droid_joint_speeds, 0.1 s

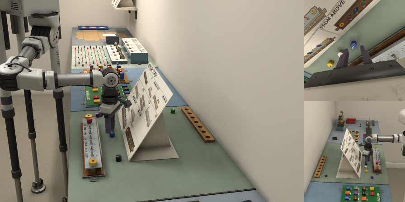R joints 67 78 -96 115 -103 90 31, 674 -60 38, -1 0 -100, 30 -95 -1, 36. Torso joints 673. Base. Camera 1445 -987 670, -48 79 -39, 84 54 4

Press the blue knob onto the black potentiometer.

[-0.03, -0.09, -0.12, -0.09, -0.12, -0.09, 0.12, 0.67, 0.000, 0.000, 0.000, 0.00]
